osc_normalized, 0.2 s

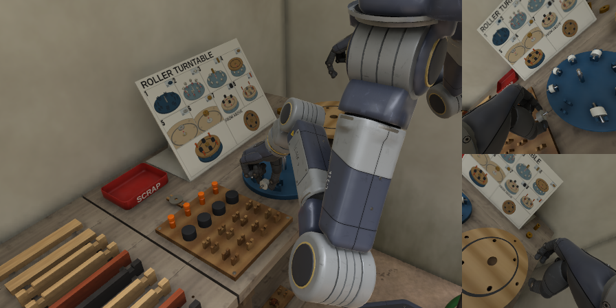R 441 -351 952, 0 0 -100, 98 22 0, 40, tips 15 20 124, 24 74 125, 6 74 125, -10 40 66, -21 39 60. L 368 148 866, 0 0 -100, -100 1 0, 10, tips 15 -28 125, 15 -63 125, 7 -44 68, -10 -41 60, -21 -40 54. Base. Camera -106 714 1413, 61 -59 -53, -74 -67 -9

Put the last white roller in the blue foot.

[0.003, -0.002, -0.002, 0.000, 0.000, 0.000, 0.16, 0.000, 0.000, 0.000, 0.000, 0.000, 0.000, 0.000, 0.000, 0.000, 0.000, 0.000, 0.000, 0.000, 0.000, 0.000, 0.014, -0.197, 0.001, -0.002, -0.009, 0.404, 1.00, 0.000, 0.000, 0.000, 0.000, 0.000, 0.000, 0.000, 0.000, 0.000, 0.000, 0.000, 0.000, 0.000, 0.000, 0.000, 0.000, 0.000, 0.000]
